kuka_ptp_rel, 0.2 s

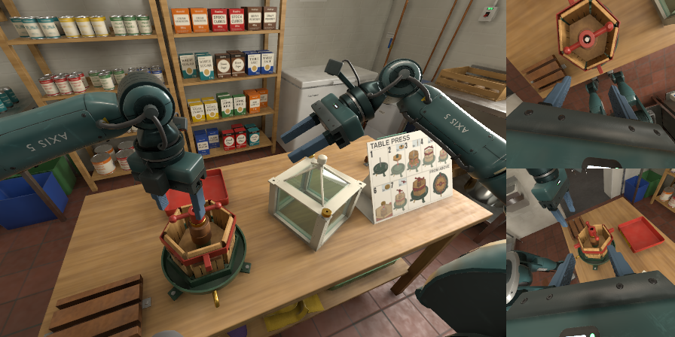R joints 42 67 -21 110 -63 76 -41, 434 -229 417, 21 79 -58, 97 -25 1, 60. L joints 92 16 -81 97 -88 99 44, 420 5 338, 2 -1 -100, -60 -80 0, 70. Torso joints 468. Base. Head -20 38. Camera 110 -29 649, 74 -27 -61, -34 -94 0

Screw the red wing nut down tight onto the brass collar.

END
